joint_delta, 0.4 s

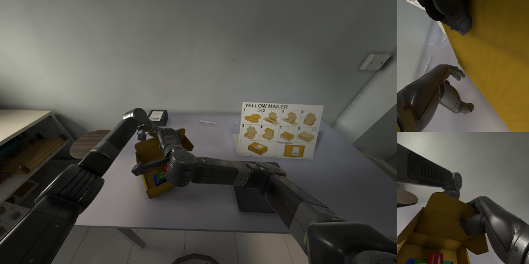R joints 58 19 -66 120 -8 -86 72, 517 15 210, 58 18 -80, 81 2 59, 0, tips 16 49 119, 22 60 124, 7 62 124, -10 42 55, -22 42 51. L joints 74 4 -51 39 76 -79 -61, 615 20 76, -1 8 -100, -8 99 8, 73, tips 15 -3 124, 24 -91 126, 6 -91 125, -9 -41 66, -21 -40 60. Torso joints 245. Base. Head -15 36. Camera 119 -22 593, 74 -20 -65, -25 -97 2

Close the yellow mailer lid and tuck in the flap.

R456524467524400531541500t503517490i499489496m499484493r499501501l500500500 L500500500500500500500501t500500500i499500499m500501500r500500500l500500500 B500500500
